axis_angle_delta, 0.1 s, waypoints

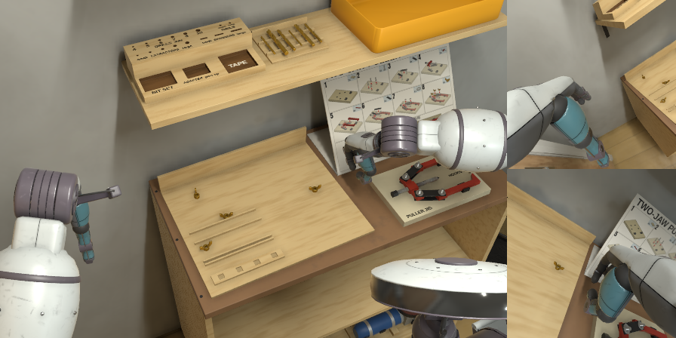R 727 -209 80, -2 0 -100, 100 -7 -2, 6, tips 24 39 133, 26 76 135, 9 54 92. L 643 495 318, 0 0 -100, -100 0 0, 119, tips 22 14 152, 30 -130 154, 6 -130 154. Base. Camera -136 444 1195, 64 -26 -72, -40 -92 -2

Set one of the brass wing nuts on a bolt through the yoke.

right position: 2.9 4.2 -0.1; rotation: -0.37 -0.44 -0.82 0.6; gripper: 0.6; thumb: 0.0 0.0 0.0; index: 0.0 0.0 0.1; middle: 0.0 0.0 0.1
left position: 0.0 0.0 0.0; rotation: -0.98 -0.08 -0.20 0.1
base: 0.0 0.0 0.0
